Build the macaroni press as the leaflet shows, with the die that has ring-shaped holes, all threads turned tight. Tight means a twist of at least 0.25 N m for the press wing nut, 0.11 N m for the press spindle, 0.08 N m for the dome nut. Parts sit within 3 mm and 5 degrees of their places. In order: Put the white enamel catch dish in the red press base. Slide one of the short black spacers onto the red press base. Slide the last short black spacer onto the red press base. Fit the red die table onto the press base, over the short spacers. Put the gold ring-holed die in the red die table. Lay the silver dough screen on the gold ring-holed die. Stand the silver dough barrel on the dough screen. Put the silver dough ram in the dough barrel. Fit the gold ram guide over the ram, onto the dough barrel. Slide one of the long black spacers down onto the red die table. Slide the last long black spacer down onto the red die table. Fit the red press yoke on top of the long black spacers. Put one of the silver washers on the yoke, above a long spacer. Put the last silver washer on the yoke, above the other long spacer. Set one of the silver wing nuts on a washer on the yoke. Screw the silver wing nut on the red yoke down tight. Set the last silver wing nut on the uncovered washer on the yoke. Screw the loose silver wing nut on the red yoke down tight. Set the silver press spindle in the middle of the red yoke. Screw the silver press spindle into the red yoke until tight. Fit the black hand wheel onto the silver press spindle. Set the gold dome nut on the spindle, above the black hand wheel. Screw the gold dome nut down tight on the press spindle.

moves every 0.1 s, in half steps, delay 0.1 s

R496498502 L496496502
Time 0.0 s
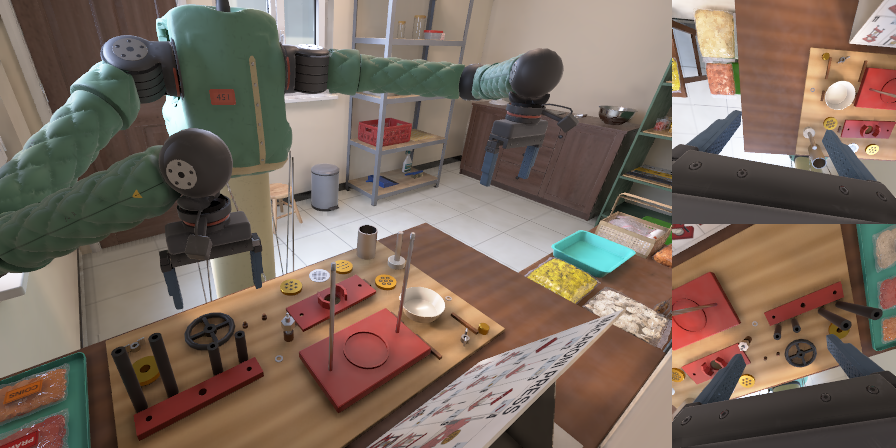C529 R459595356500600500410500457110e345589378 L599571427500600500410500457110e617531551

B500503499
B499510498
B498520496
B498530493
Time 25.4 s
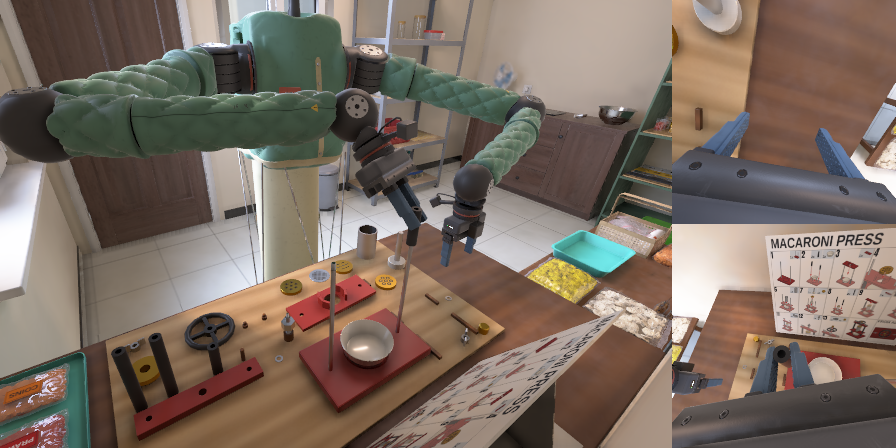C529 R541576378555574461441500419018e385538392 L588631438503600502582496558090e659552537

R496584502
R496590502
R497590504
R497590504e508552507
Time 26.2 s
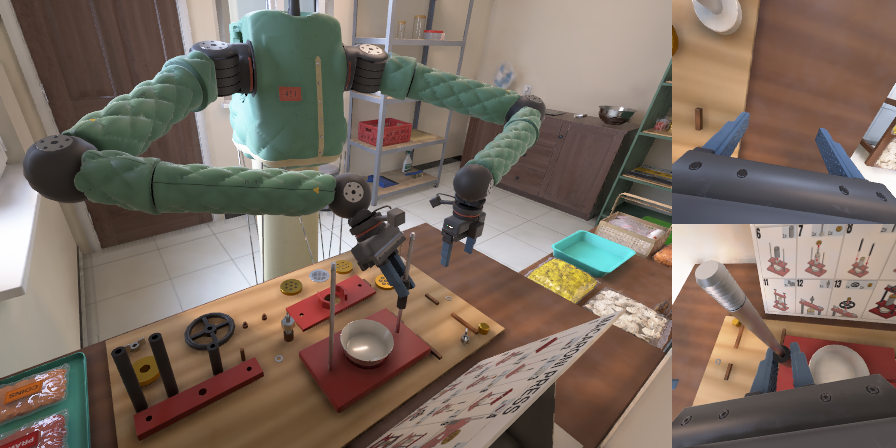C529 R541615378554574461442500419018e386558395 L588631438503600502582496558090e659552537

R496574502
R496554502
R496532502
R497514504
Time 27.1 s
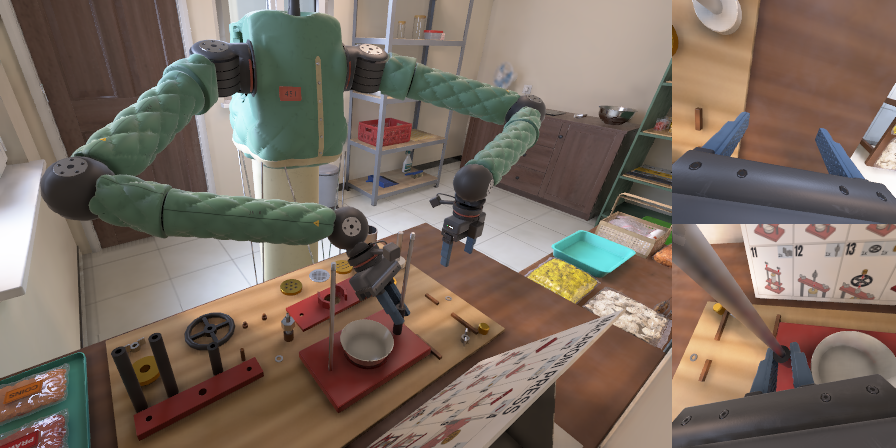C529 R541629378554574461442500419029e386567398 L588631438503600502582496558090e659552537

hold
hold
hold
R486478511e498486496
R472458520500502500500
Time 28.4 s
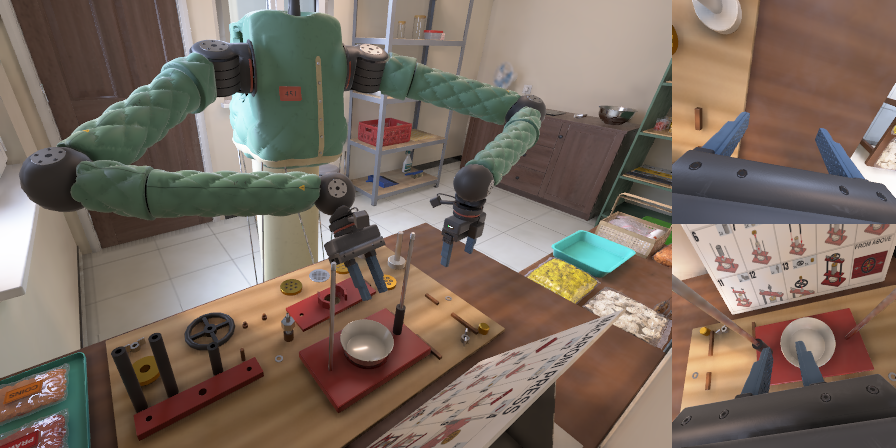C529 R522614377535574443415501448032e377563399 L588631437503600502582496558090e659552537

R432496480500538500500e484510508
R431498478498538501503e484510508
R426500476498538501500e480508510
R416502474500538500504e473508513
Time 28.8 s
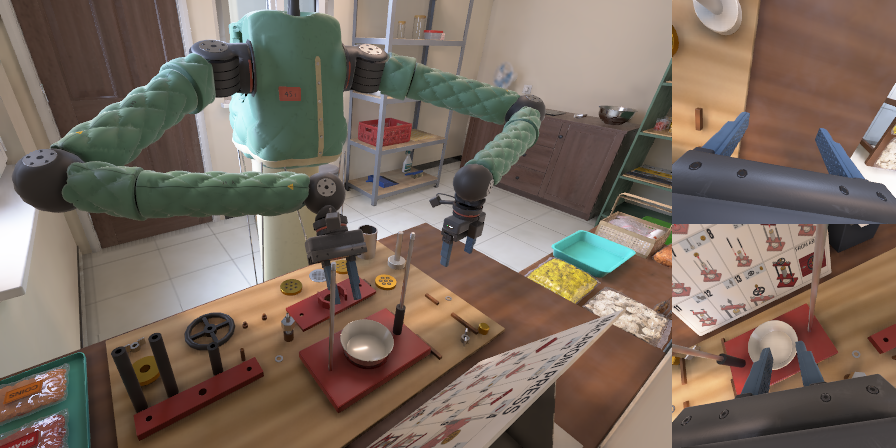C529 R508614373518574435404500473035e372564401 L588631438503600502582496558090e659552537

R408502471500538500500e465504515
R404504471500536500500e461502517
R404504471500530500500e451496519
R406508472501524502500e451498522
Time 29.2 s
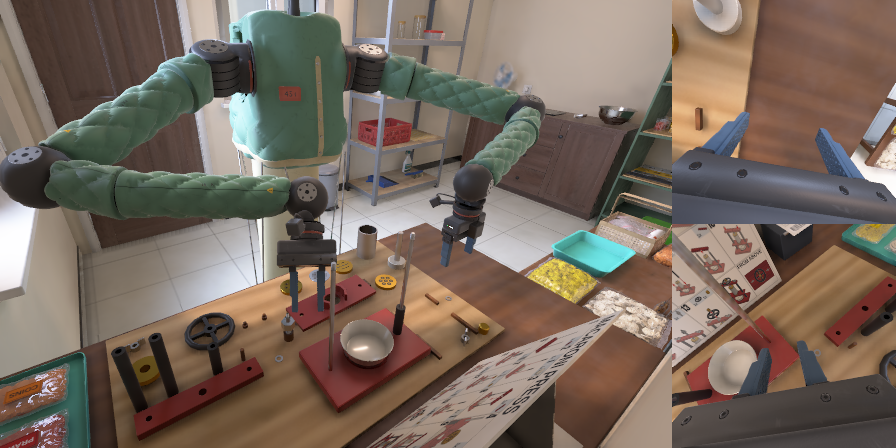C529 R488615366502574433400501498036e361564405 L588631438503600502582496558090e659552537

R406508470501520502500e447494524
R406510472500518500500e448492525
R409508473498518501500e448492525
R409508473498518501503e451492526
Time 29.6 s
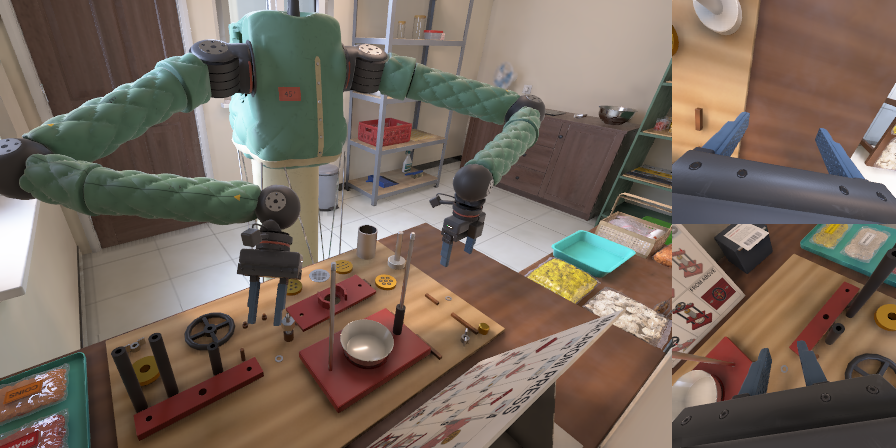C529 R469617360492574433401500512036e348561411 L588631438503600502582496558090e659552537

R414508473500516500500e455492526
R414508475500516500500e457490525
R433506481500514500500
R451502486500510500500
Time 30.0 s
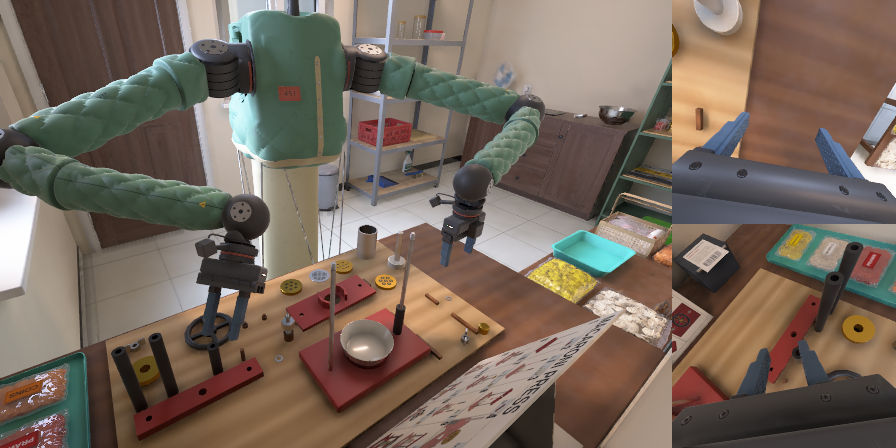C529 R452620355484574435403500523039e338559417 L588631438503600502582496558090e659552537

R475498494
R491498500
hold
hold
hold
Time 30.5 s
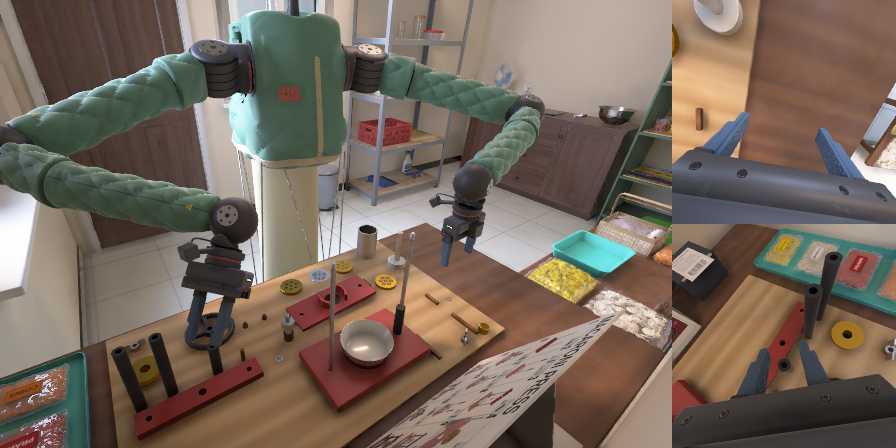C529 R449620354483574435403500525039e336559419 L588631437503600502582496558090e659552537

hold
R504498503
hold
hold
hold
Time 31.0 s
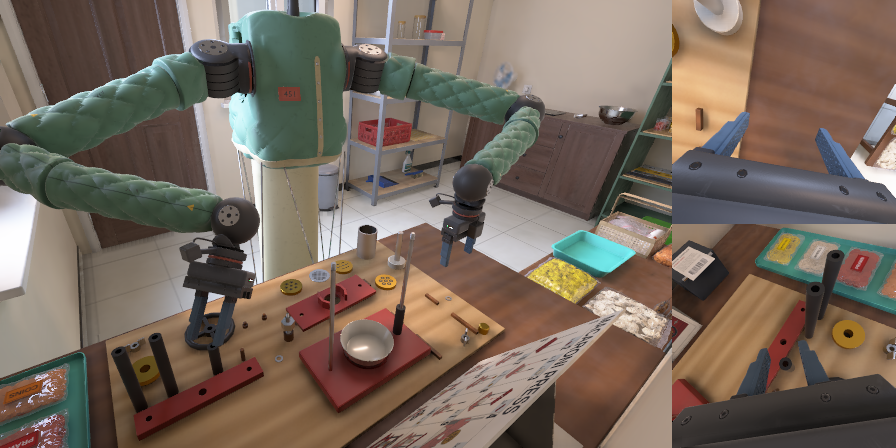C529 R449620354483574435403500525039e337559418 L588631437503600502582496558090e659552537

R503514505
R508530507
R505544506
R502546504e518522496
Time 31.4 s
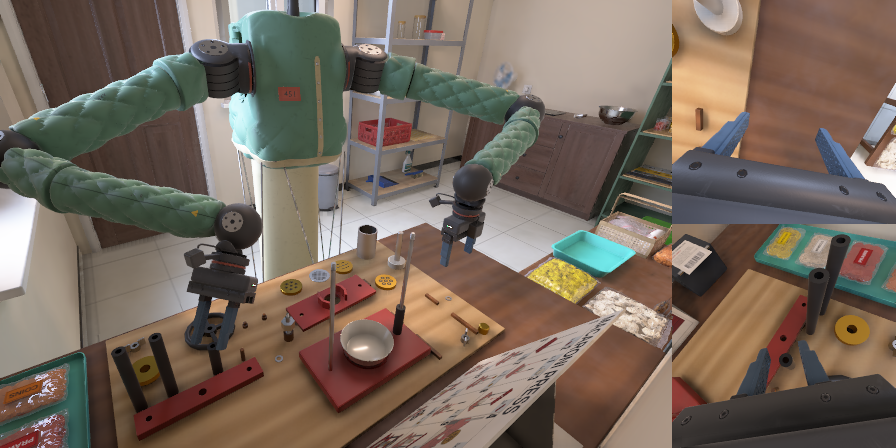C529 R450626355483574435403500525039e338562418 L588631438503600502582496558090e659552537

R499540503e515514495
R499528503
R499514503
hold
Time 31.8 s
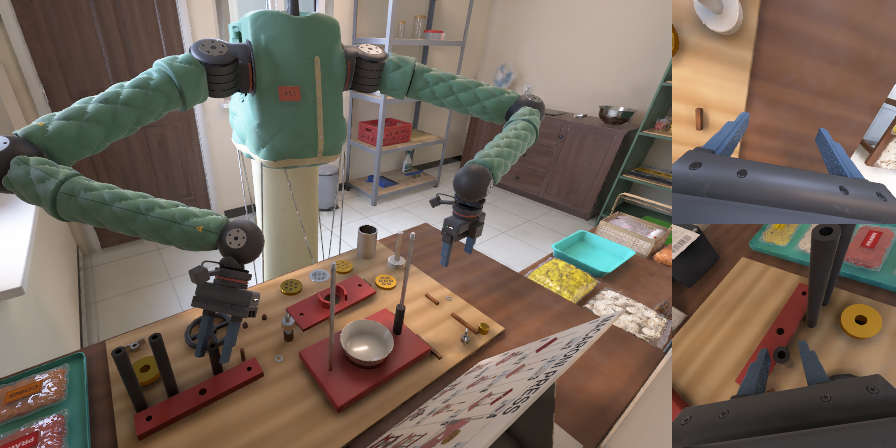C529 R450633355483574435403500525039e339564418 L588631437503600502582496558090e658552537

hold
R499496503500500500461
hold
hold
hold
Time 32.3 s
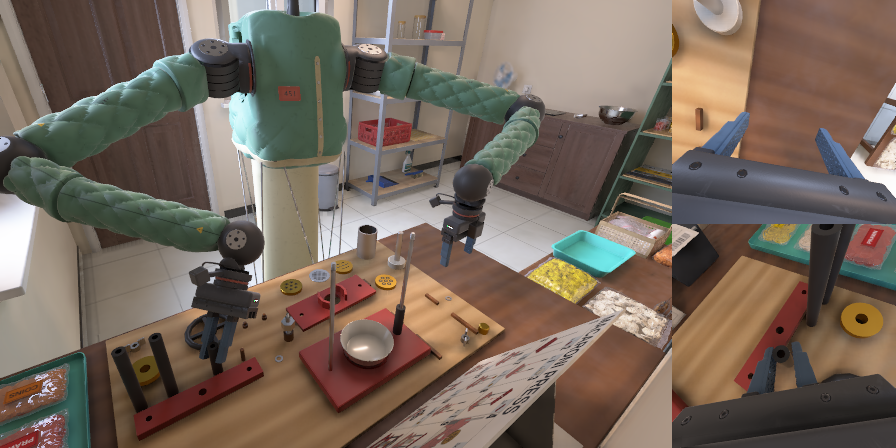C529 R450633355483574435403500525018e339564418 L588631437503600502582496558090e658552537

hold
hold
R500474500
R501448502
R507424505
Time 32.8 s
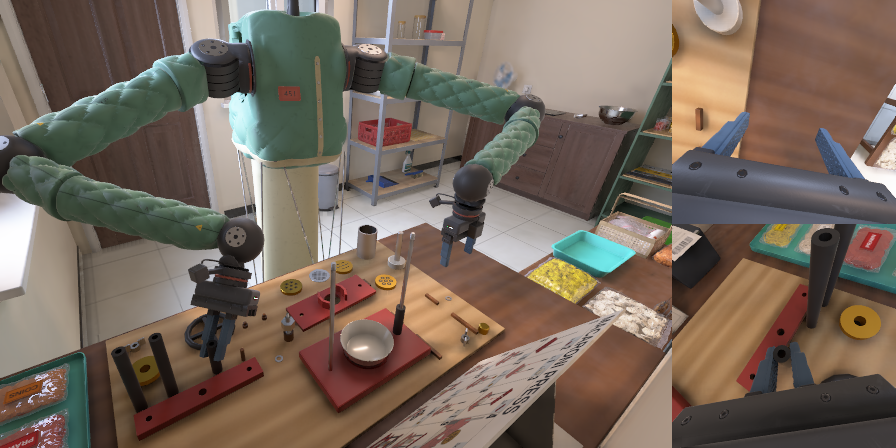C529 R450628355483575435403500525018e339562418 L588631437503600502582496558090e658552537

R514414511e510476484
R527404518e520472477
R535400527e529476473
R541398529e537482471
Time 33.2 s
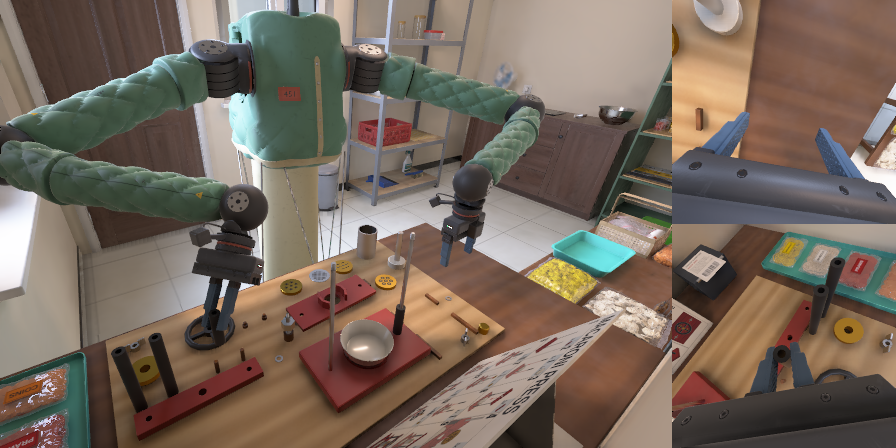C529 R455609358484574435403500525018e340556415 L588630437503600502582496558090e659552537

R543400528e542482468
R543402528e542476466
R541400529500498500500e544474467
R541400529e544472467
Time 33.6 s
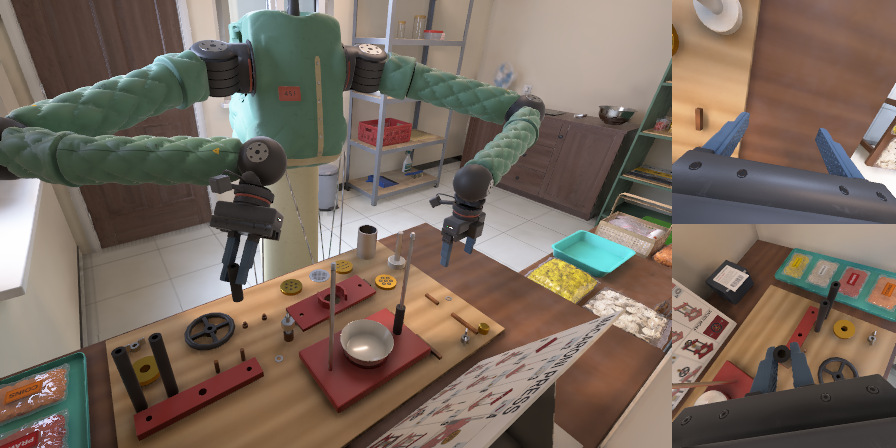C529 R464589364484574435403500524018e348551409 L588631437503600502582496558090e659552537

R543400528
R547404524500496500500
R554408516500488500500
R563424501498478501500e549470472
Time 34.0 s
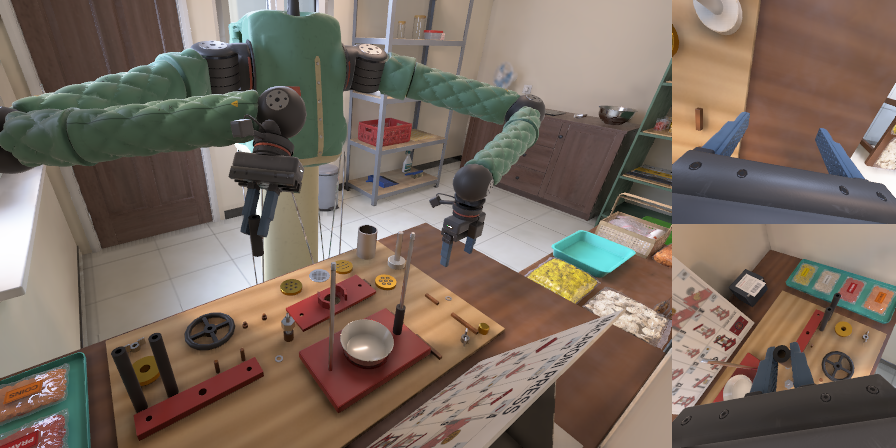C529 R475569368486574435402500520018e357545403 L588631437503600502582496558090e659552537

R569444486500468500500
R566466475500464500500
R558482469499462498500
R554492469499462498500
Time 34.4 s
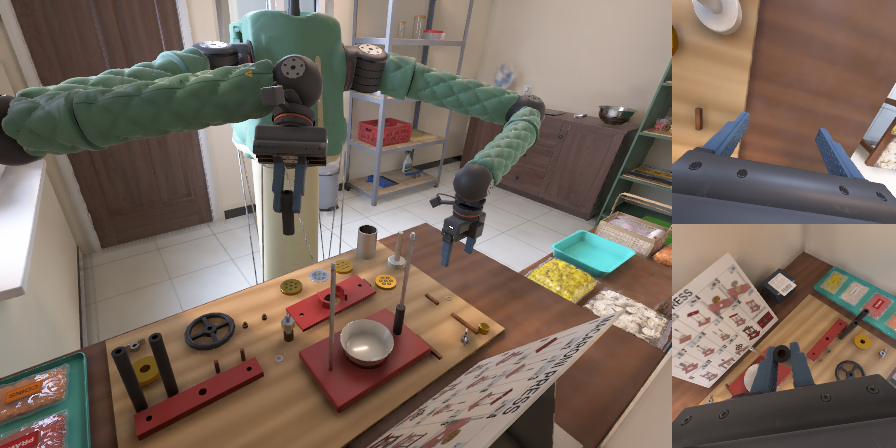C529 R489561364502574433400500496018e363541399 L588631438503600502582496558090e659552537

R553496467499462498500
R553498467499462498500e515500495
R551502468499462498500
R541514475500468500500
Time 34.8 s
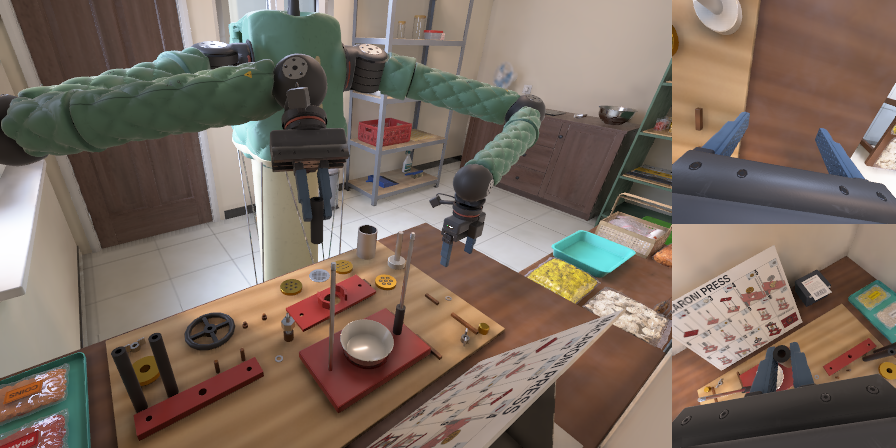C529 R501561357520574436405500469018e365540399 L588631438503600502582496558090e659552537

R529526482500478500500
R513520489499488498500
hold
hold
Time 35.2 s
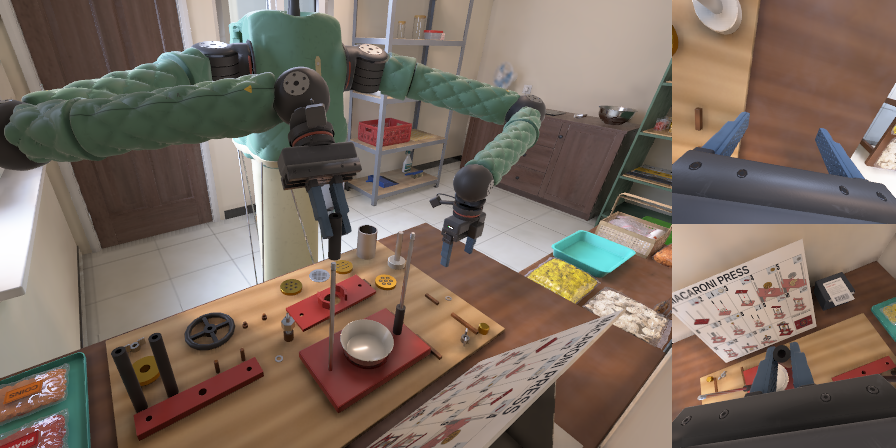C529 R505565354527574439409500459018e365543399 L588631437503600502582496558090e659552537

hold
hold
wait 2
R496498502
hold
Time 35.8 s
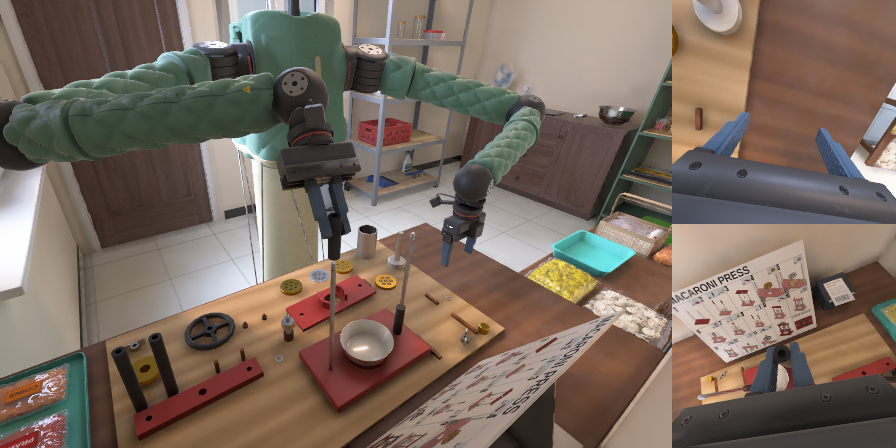C529 R505565354528574439409500459018e365543399 L588631437503600502582496558090e659552537

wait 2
R498506501
R498516501
R499520503
R499518503
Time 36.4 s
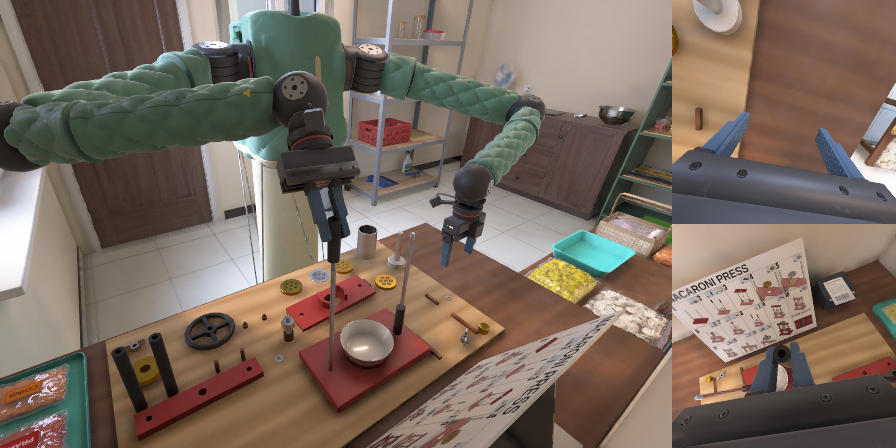C529 R505567354527574439409500459018e365544399 L588631438503600502582496558090e659552537

R498518501
R496516502
R496508502
hold
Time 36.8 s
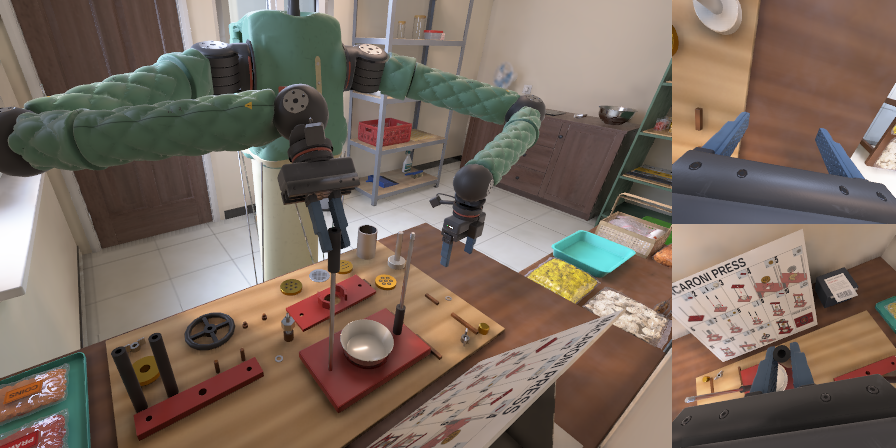C529 R505571354528574439409500459018e365546400 L588631438503600502582496558090e659552537

hold
R498522501e506508499
R498550501
R496574502
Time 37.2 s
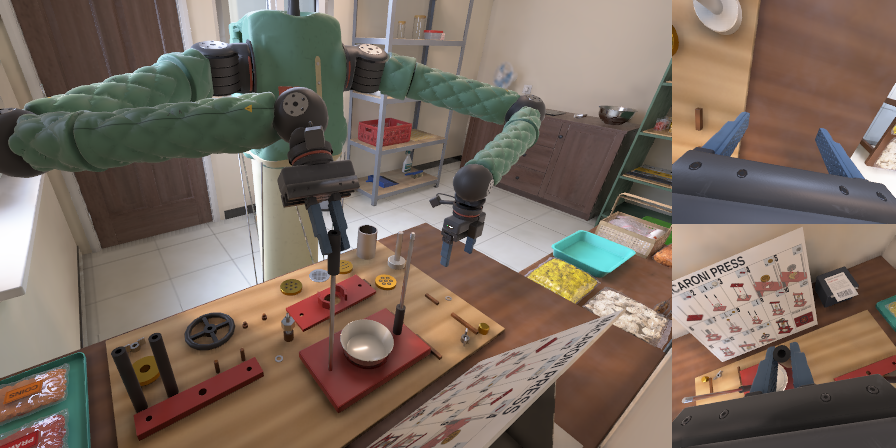C529 R505575354527574439409500459018e365547400 L588631438503600502582496558090e659552537

R496586502
R496590502e504542507
R499590503
R499588503
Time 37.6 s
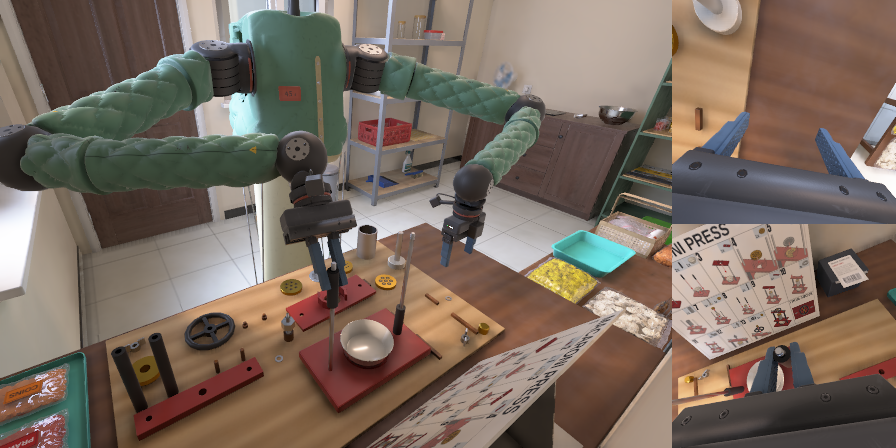C529 R505593354528574439409500459018e364556402 L588631437503600502582496558090e659552537

R497592504
R496592502e511542508
R496588502e512538507
R498584501e513542509
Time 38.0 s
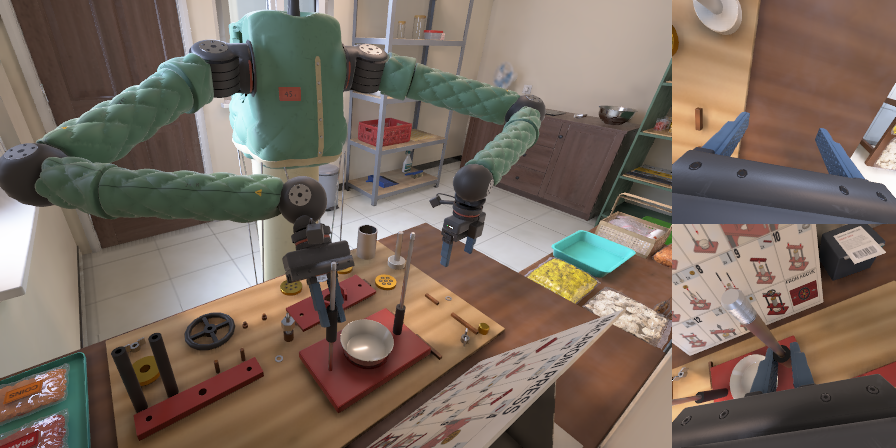C529 R505613354527574439409500459018e365565404 L588631438503600502582496558090e659552537

R498574501e513540509
R497552504e513528505
R497536504e512516501
Re511510499
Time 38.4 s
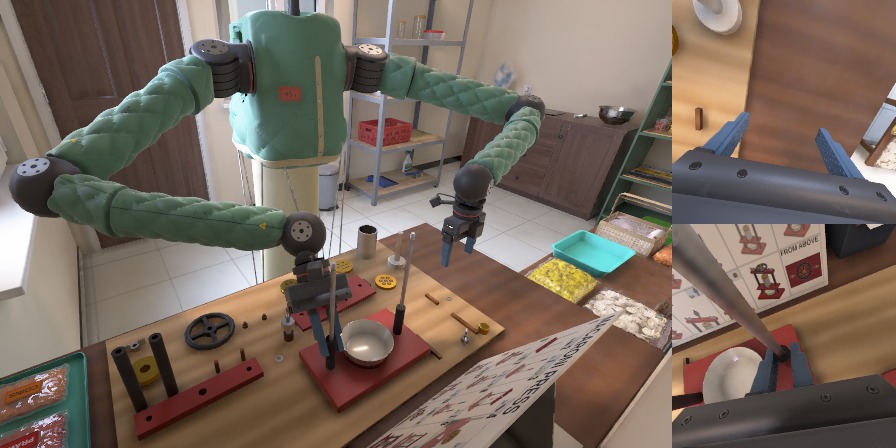C529 R505627354528574439409500459018e366570406 L588631438503600502582496558090e659552537

R498502501
hold
hold
R498500501500500500511
hold
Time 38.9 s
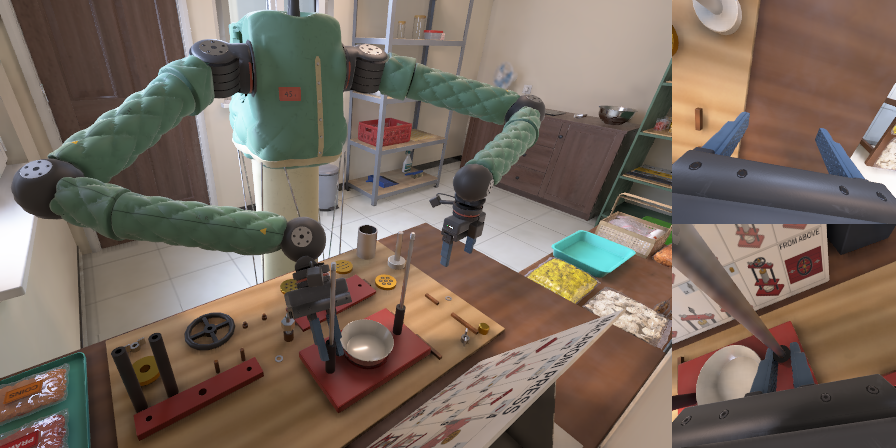C529 R505628354527574439409500459018e366571406 L588631438503600502582496558090e659552537

hold
hold
R497496504
hold
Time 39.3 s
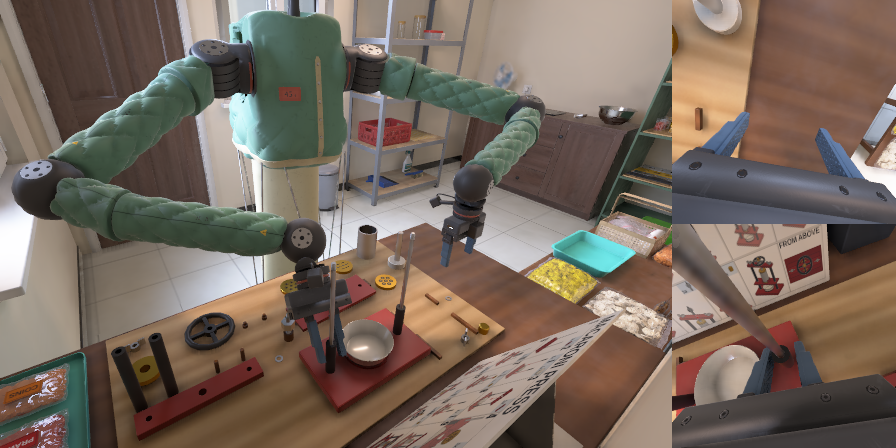C529 R505629354527574439409500459029e366571406 L588631437503600502582496558090e659552537

hold
hold
R492480515
R487460528
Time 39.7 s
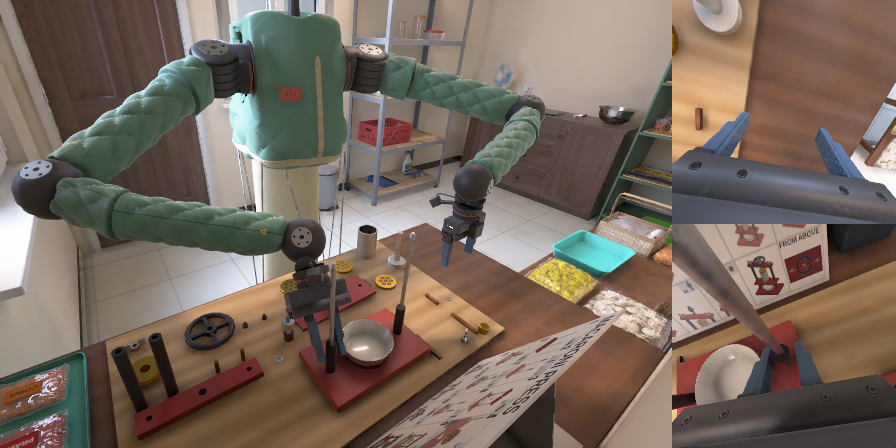C529 R505628354527574439409500459029e365571406 L588631438503600502582496558090e659552537

R483440533
R485432534501498502504e488470495
R488446535506490508500
R492466539513480514509
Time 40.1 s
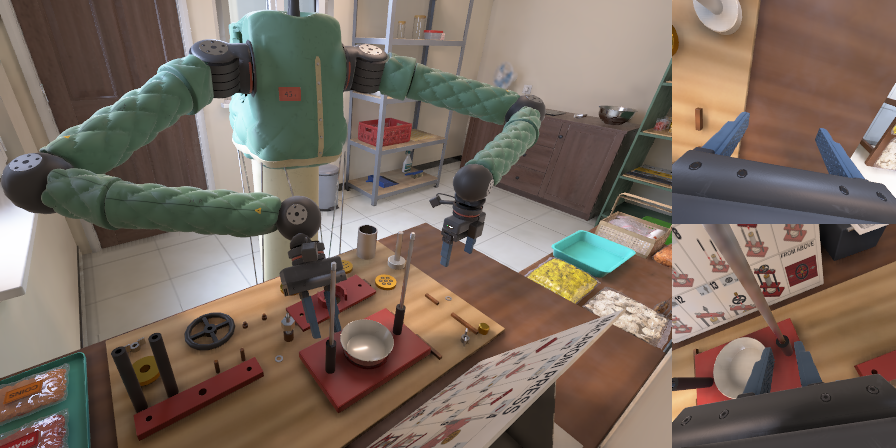C529 R502616361528575439409499458033e361564406 L588630438503600502582496558090e659552537

R492488544515474517500
R492498548516472519505
R491502549516472519500
R491500546518472518504
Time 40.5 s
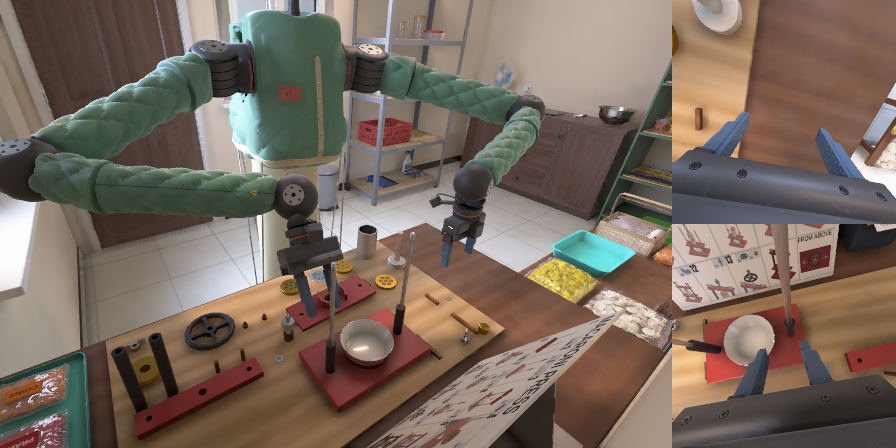C529 R501615370527584453419494442043e360559405 L588631437503600502582496558090e659552537

R491500549519472520500e512476488
R491498549517472521505e514476487
R491500551517470521500e516480488
R491500549516472519504 L496496500
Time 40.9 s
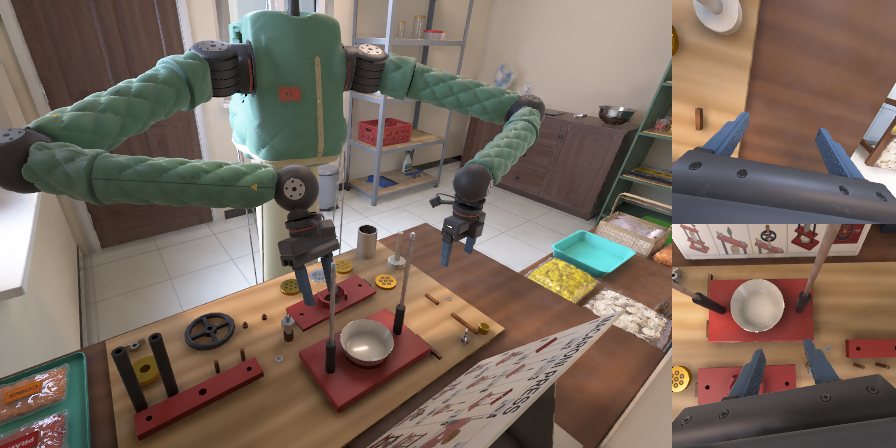C529 R499615380523592469434491425052e361554403 L588631438503600502582496558090e659552537

R487502551516472519500 L477492493
R487502555518472518505 L452484483
R486504558518472518500 L425478474
R485508565516474519504 L408476467
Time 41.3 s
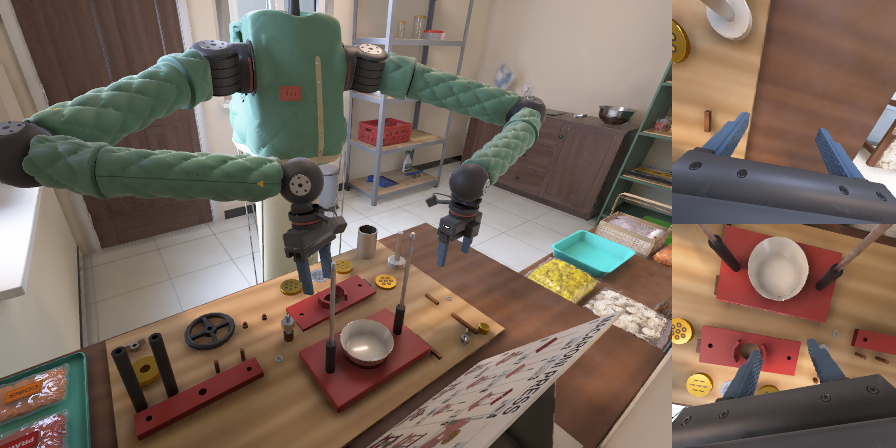C529 R497616391515598484452493412061e363552401 L582629435503600502582496558090e656554530

R484512577517472521500e530498488 L395476462e464514398
R484516586516474519500e528504489 L397480461
R482522591511480514500e522512494 L392486461
R482526591507488510500e514518497 L395490462
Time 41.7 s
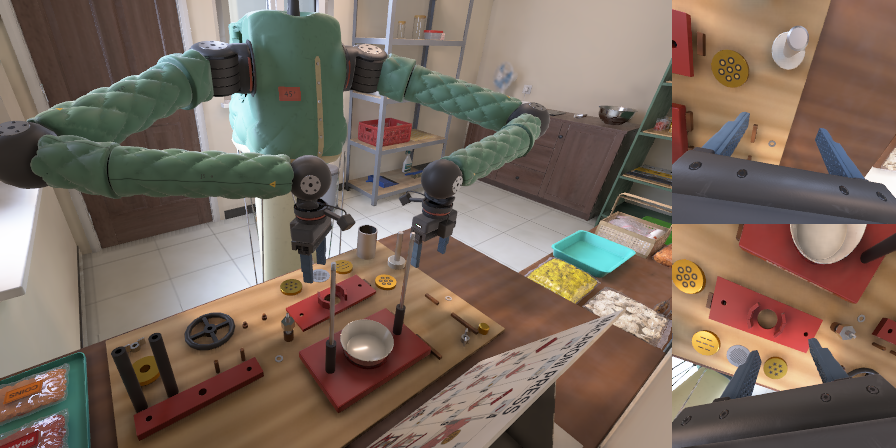C529 R494619407503600497471498404065e367553400 L561625427503600503581496558090e648556510

R486530589504494505500 L393494463
R487532587503498501503 L398496463
R487532584 L398500463
R488532586 L397502461
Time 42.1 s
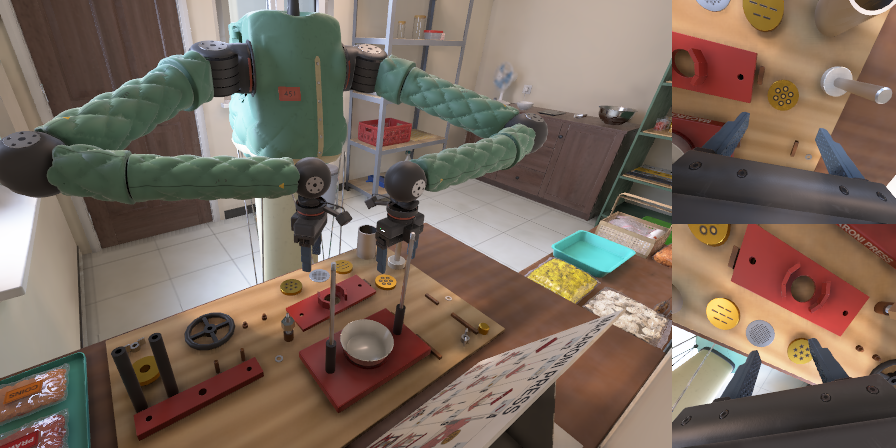C529 R491626425500600500474500403068e369558401 L539624419504600503582496558090e635561491

R488534586 L400506464
R487532584e515530504 L406510466
R489532583e518532505 L409514469
R490530580 L414518469
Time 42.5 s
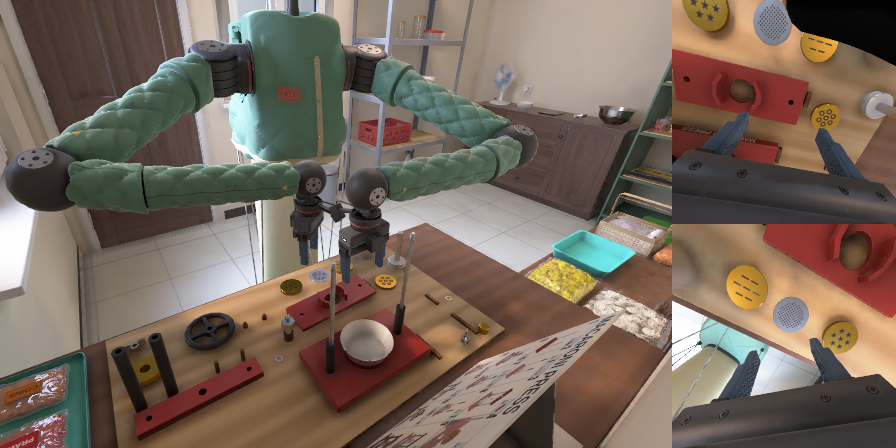C529 R488633443501600500474500403068e371566402 L518627411504600503581495558090e620566475

R492524566 L430518474
R493516546 L447516482
R499508525 L470508493
R501500511
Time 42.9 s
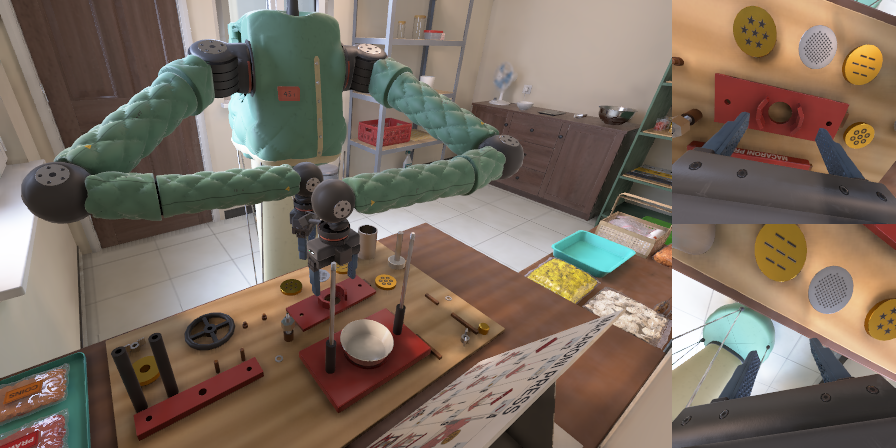C529 R487639455501600500474500403068e374571403 L504631405504600503582495558090e610569467

L501496502
hold
R501498502
hold
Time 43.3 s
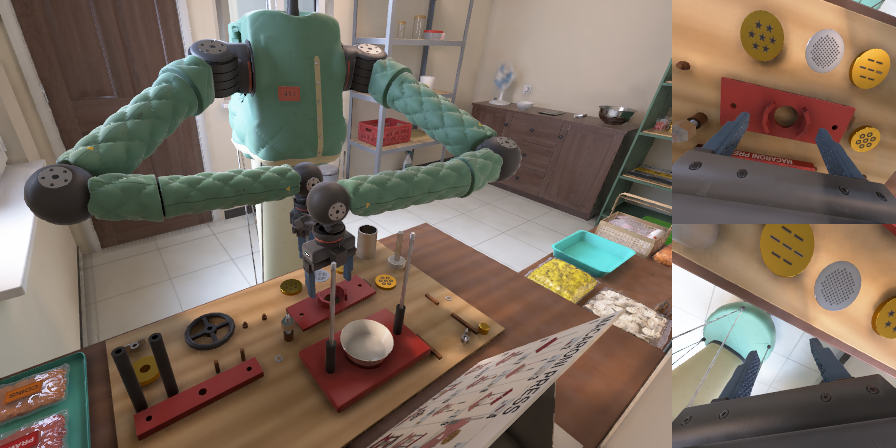C529 R487639455501600500474500403068e374572403 L503631405503600502582496558090e610569467

L502498504
R504498503 L504498503
hold
hold
hold
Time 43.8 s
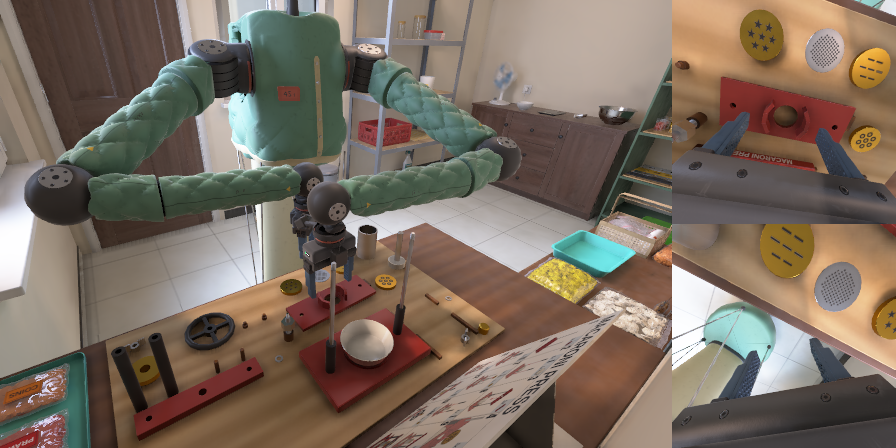C529 R487639455501600500474500403068e374572403 L504631405503600502582496558090e610569467

L504510505499500498500
L507524505496500497500
L507530505
L504524503
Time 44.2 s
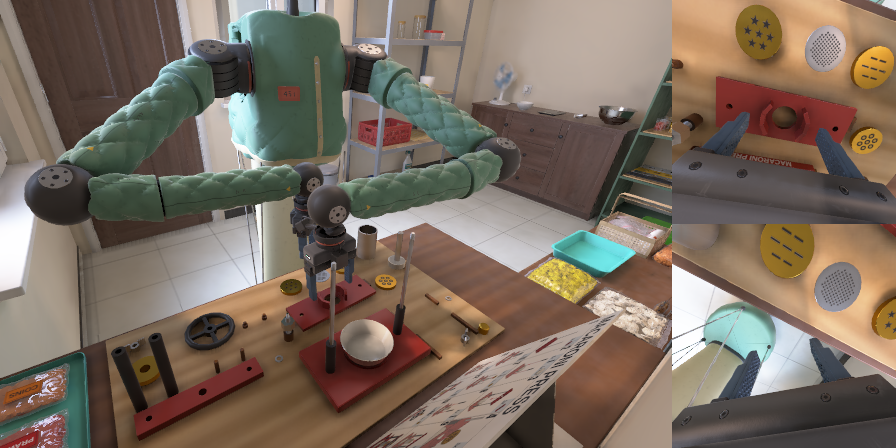C529 R487639455501600500474500403068e374572403 L505634406505600501581496558090e611571469

L502520504
L501516502
L501510502
hold
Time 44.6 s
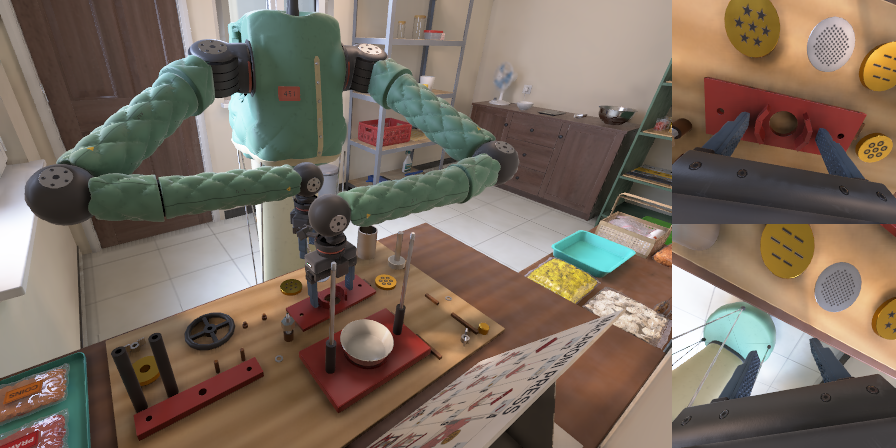C529 R487639455501600500474500403068e374572403 L505639406505600501581496558090e610573469

hold
L502496504500500500460
L502496504500500500460
L501496502500500500460
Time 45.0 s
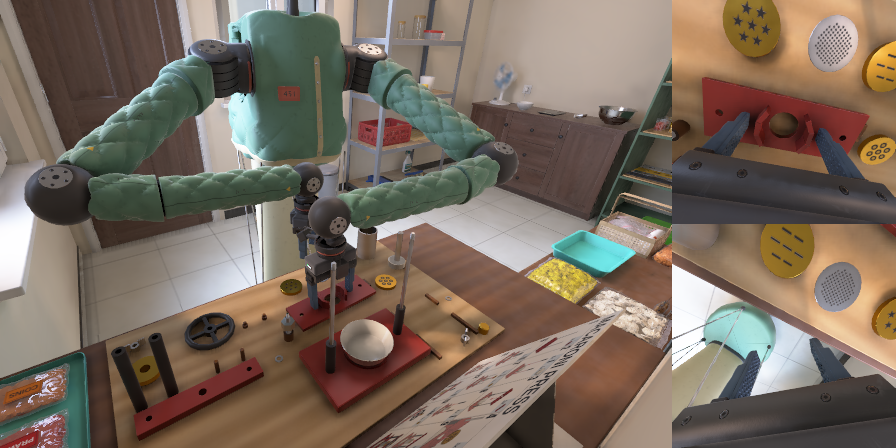C529 R487639455501600500474500403068e374572403 L505639406505600501581496558073e610573469

L501496502500500500490
L501496502500500500490
L501496502500500500490
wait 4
L501472502e500482491
L502444499e504470489
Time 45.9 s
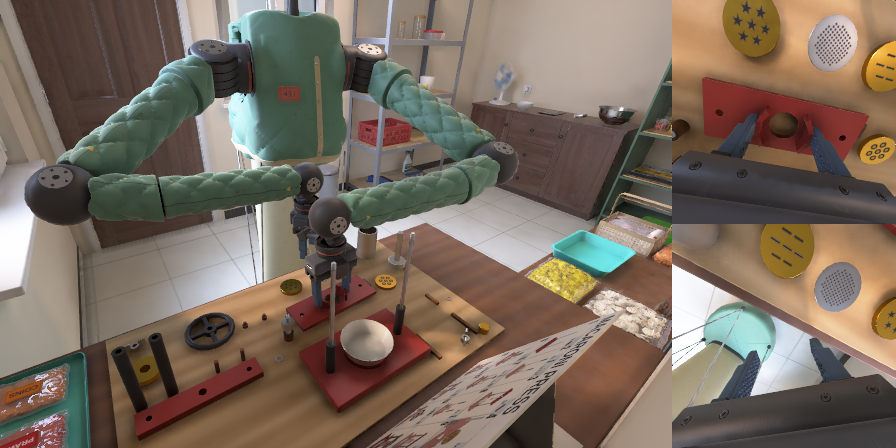C529 R487639455501600500474500403068e374572403 L505639406505600501581495558069e611571469

L505414488
L511396477
L516388470499502503500
L516386465
